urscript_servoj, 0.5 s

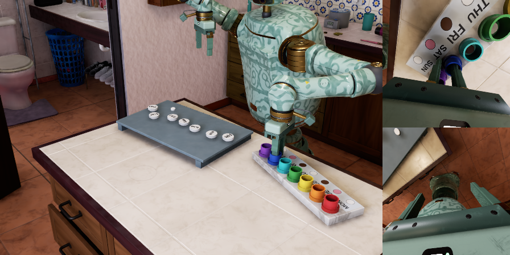R joints 137 33 -88 125 -91 110 -123, 354 -97 225, 0 0 -100, 0 -100 0, 110. L joints 96 105 -84 120 124 -105 -9, 344 505 49, 1 0 -100, 84 55 0, 23. Torso joints 205. Base. Camera 974 1478 701, -30 -84 -44, -94 34 -1
servoj([2.3985, 0.5696, -1.5305, 2.1731, -1.5969, 1.9258, -2.1488]) # right
rq_move(0) # right
servoj([1.6804, 1.8357, -1.4705, 2.0885, 2.1618, -1.8283, -0.1617]) # left
rq_move(201) # left
set_torso([0.205])
set_base([0.000, 0.000, 0.0000])

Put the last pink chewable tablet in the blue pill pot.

servoj([1.6765, 1.8526, -1.4659, 2.1060, 2.1670, -1.8304, -0.1588]) # left
set_base([0.000, 0.000, -0.0001])
